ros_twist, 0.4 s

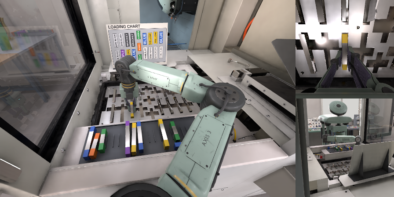R 700 14 79, 0 0 -100, 0 -100 0, 14. Base. Head -8 41. Camera 240 -11 541, 75 -10 -66, -14 -99 0

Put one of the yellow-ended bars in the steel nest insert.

twist: {linear: {x: 0.000, y: 0.000, z: -0.004}, angular: {x: 0.00, y: 0.00, z: 0.00}}
gripper: {position: 0.029}
cmd_vel: {linear: {x: 0.000, y: 0.000}, angular: {z: 0.000}}
head: {pan: 0.00, tilt: 0.00}
